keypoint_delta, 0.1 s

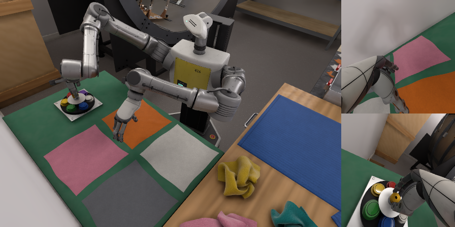R -445 693 792, 0 100 0, -51 0 86, 23, tips 15 28 134, 27 67 136, 7 67 136, -12 46 60. L -156 688 574, 0 100 0, 50 0 87, 104, tips 9 10 133, 25 -112 135, 6 -113 135, -11 -113 131. Base. Camera 1593, 4 71 70, 100 -6 0

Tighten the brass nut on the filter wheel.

R502500499489500512511500488t500518495i496486495m499488495r500500500 L501500500499500500499499500 B500500500
